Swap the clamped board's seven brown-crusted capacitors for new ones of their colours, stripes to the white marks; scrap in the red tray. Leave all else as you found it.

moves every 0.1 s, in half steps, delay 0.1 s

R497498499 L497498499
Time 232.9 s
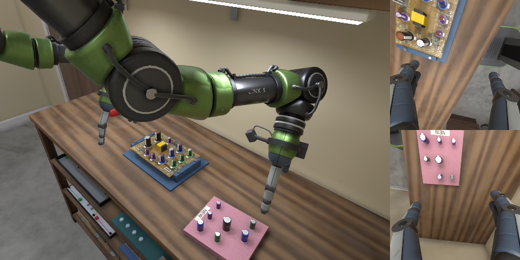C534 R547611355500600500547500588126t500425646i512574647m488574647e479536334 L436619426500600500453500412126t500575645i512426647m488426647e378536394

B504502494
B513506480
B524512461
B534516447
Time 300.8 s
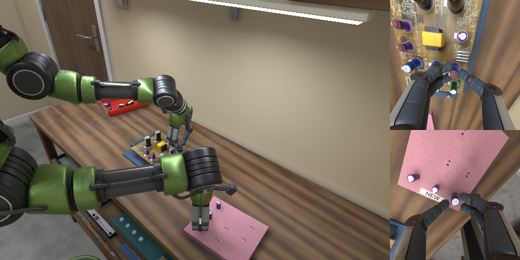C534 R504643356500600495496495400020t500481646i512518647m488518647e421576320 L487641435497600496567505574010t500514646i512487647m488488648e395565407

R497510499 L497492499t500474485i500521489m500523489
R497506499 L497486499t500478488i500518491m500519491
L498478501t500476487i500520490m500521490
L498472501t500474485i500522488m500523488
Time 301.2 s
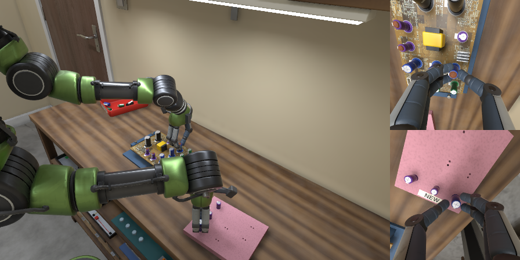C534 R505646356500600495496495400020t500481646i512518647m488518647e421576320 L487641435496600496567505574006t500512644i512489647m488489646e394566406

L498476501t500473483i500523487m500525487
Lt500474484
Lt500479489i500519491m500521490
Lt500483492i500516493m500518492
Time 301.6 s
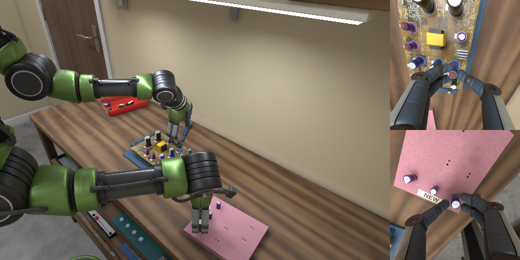C534 R504646356500600495496495400020t500481646i512518647m488518647e421576320 L487637435497600496567505574005t500511643i512489646m488489646e394566406

hold
Rt500505500i500495500m500495500 L497496499t500484492i500515493m500517492
R497496499500498500500i500494500m500494500 L496488500t500486494i500513494m500515494
Rt500505500 L493480504t500488495i500511495m500513494
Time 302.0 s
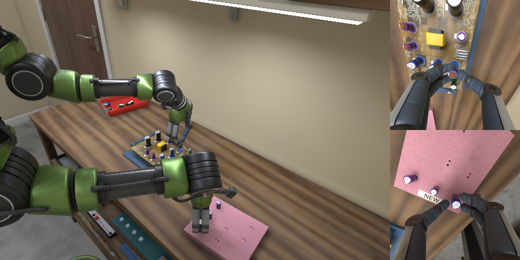C534 R505646356500600495496495400019t500481646i512518647m488517647e421576320 L487637435497600496567505574006t500512644i512489646m488489646e394566406

R498498501501498502500t500505500i500494500m500494500 L483470518500498500500t500489496i500510496m500512495
R498500501t500501500i500494500m500494500 L470466538502494499500t500490496i500509496m500511495
Rt500503499i500497499m500497499 L448472568503490498500t500491497m500510496
R497498499t500509496i500493497m500494497 L430482594507486496500i500508497
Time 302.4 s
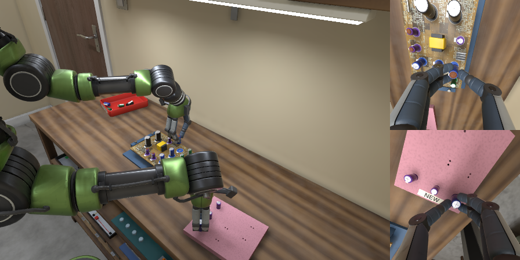C534 R505646356500600495497495400010t500485646i512512648m488512648e421576320 L485633438497600496566505575007t500513644i512489646m488489647e392567407

Rt500515493i500490495m500491495 L413492617507482496500t500491497
Rt500516493i500489495m500489495 L403496630508480495500m500509496
R497490499t500516493i500488494m500489495 L398498638508478495500t500491496i500507497
R498476501t500515494 L395500640508478495500
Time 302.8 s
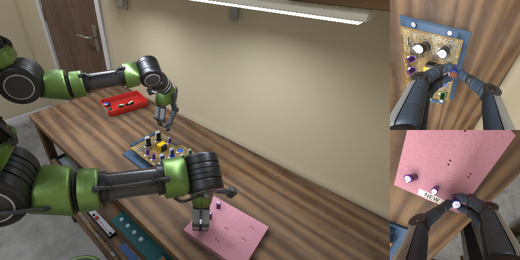C534 R504646356499600495497495400007t500487645i512511647m488511646e421576320 L473631456500600500558500581007t500513645i512489646m488489647e382570410

R495458510499494498500 L396498639508478495500t500490496i500508497m500510496
R493444526499486498500t500514494 L396498639510480494500t500489495i500510496m500511495
R485436552500472500500 L396498639510480494500t500488495m500512495
R480438577500458500500 L396500639509480492500
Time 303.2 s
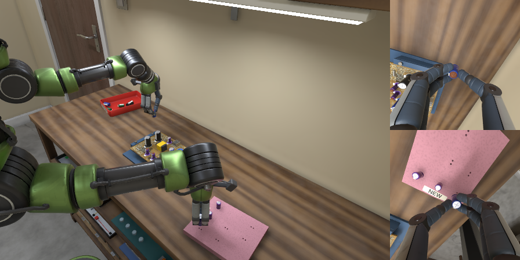C534 R504640358500600495500495400007t500487645i512512647m488511646e421576319 L456631481503600504548495588007t500513644i512489646m488489646e375572414

R471450608500442500500 L396498639509478492500
R465468631499428498500 L398498638507478493500
R461484648500420500500 L400498634507480493500
R459492656500416500500 L403500628507482493500
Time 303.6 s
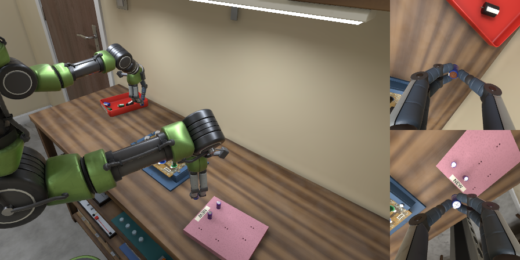C534 R500631374502600494530494405007t500487645i512512647m488511646e428577320 L439631505507599509536489593007t500513644i512489646m488489646e371572420

R458496659500416500500 L411500618507482493500
R457498657500416500500 L420498605507484493500
R457500657500416500500 L430498592506486494500
R460500653500416500500 L439502579504488495500
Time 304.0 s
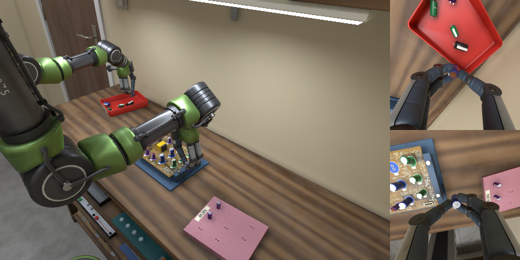C534 R494631401506600495571492430007t500487645i512511646m488511646e441576331 L424631527510599514525484595007t500513644i512489646m488489646e369570428

R463502639500424500500 L451508564504490495500
R467508620501434502500 L461516551503492498500
R474520590501450502500 L472520534503494498500
R483530563501464502500 L481520522
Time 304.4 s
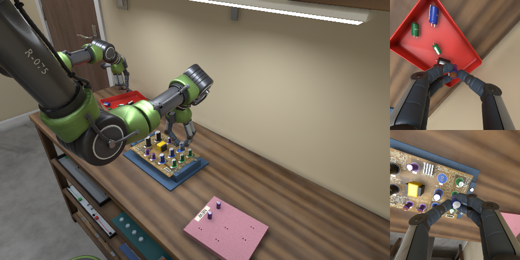C534 R488631426508600497595492470007t500487645i512511646m488511646e451570351 L415633539512598516519482597007t500513644i512489646m488489646e369567436

R490532532 L489518509
R497528514502492499500 L495514503
R498518501
hold
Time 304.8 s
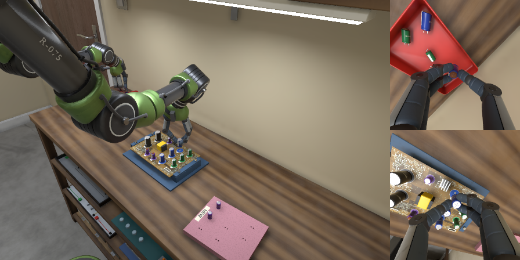C534 R486637435508600498599492485007t500487645i512511646m488511646e454566360 L413636543513598517517481597007t500513644i512489646m488489646e369565439

hold
hold
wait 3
R502498496 L501496494
hold
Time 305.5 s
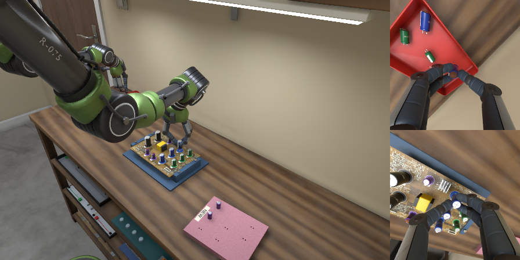C534 R486638435508600499599492485007t500487645i512511646m488511646e454566360 L413637543513598517517481597007t500513644i512489646m488489646e369565439

hold
hold
hold
R499500498500498500500 L499500498
R496500498497496499500 L499504498
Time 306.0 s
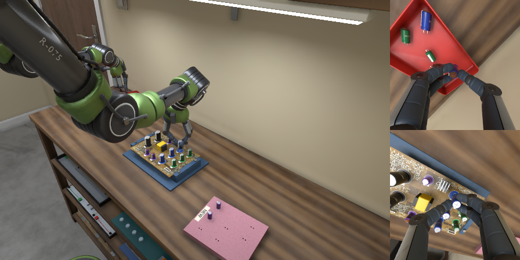C534 R487638434508600499599492485007t500487645i512511646m488511646e454566360 L413637542513598517517481597007t500513644i512489646m488489646e369565438

R496502498 L500512500
R497504499497496499500 L499518498
R499504498499498498500 L499526498
R499504498 L498532497
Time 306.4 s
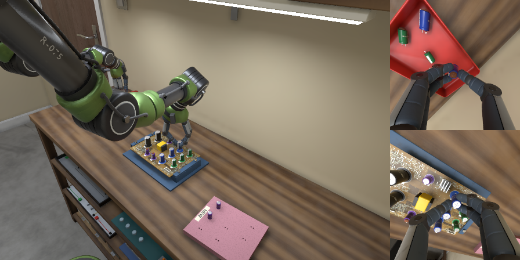C534 R486639434508600497599491488007t500487645i512511646m488511646e455566360 L413639543513598517517481597007t500513644i512489646m488489646e369565439

R499504498 L499536498
R501508497 L499534498
R501510497 L499524498
R500512496 L498516497
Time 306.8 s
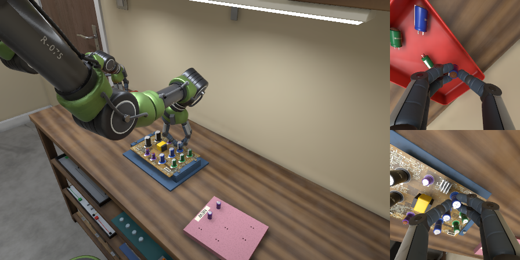C534 R486640435509600497599491488007t500487645i512511646m488511646e455566361 L413646543513598517517481597007t500513644i512489646m488489646e370563442

R498514494 L500508496
R498516494
hold
hold
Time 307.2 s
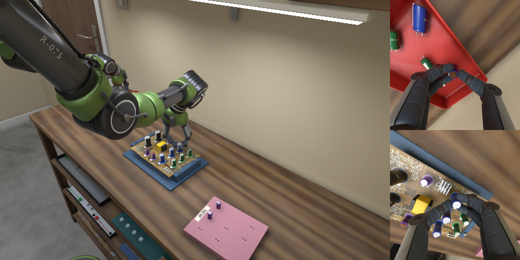C534 R486641434509600498599491488006t500488645i512512646m488511646e455565361 L413647542513598517517481597007t500513644i512489646m488489646e370563443

hold
R500506496t500510496i500490496m500491496 L500496500t500491497i500508497m500509497
R500502496t500503499i500496499m500497499 L500494500t500497499i500503499m500503499
R500500496t500499500i500501500m500501500 Lt500501500i500499500m500499500
R500496496t500498500i500502500m500502500 L501490497t500502500i500498500m500498500
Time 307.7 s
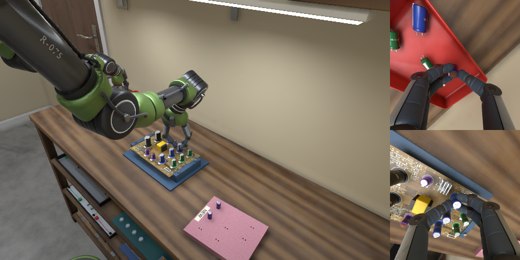C534 R486641434509600498599491488007t500488645i512512646m488511646e455565361 L413647543513598517517481597007t500513645i512489646m488489647e370563443

R500488496t500497500i500503500m500503500 L500484496t500503500i500496500m500497500
R500478496m500503500 L500472496t500504500i500496500m500496500
R500466493502496499500t500498500i500502500 L502456489t500505500i500494500m500494500
R501462487505490497500t500499500m500502500 L508444476500504500500
